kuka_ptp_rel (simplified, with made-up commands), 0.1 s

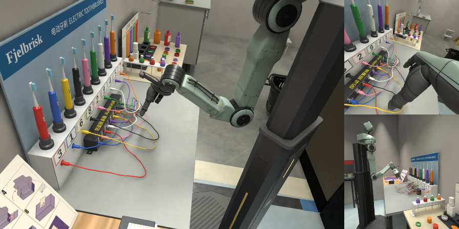R joints -60 -4 130 -41 -111 96, 385 259 210, 24 31 -92, 67 -74 -8, 81, tips 20 -11 148, 19 125 148, 8 52 89, -13 48 79. Torso joints 746. Base. Camera -314 815 844, 55 -58 -60, -66 -75 11

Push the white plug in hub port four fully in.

PTP_REL {A1 0.63, A2 -0.28, A3 -2.63, A4 0.68, A5 3.69, A6 4.02}
GRIP(65.8)
SET_thumb({thumb_x 0.0, thumb_y 4.4, thumb_z -0.6})
SET_index({index_x 0.0, index_y -3.3, index_z 0.1})
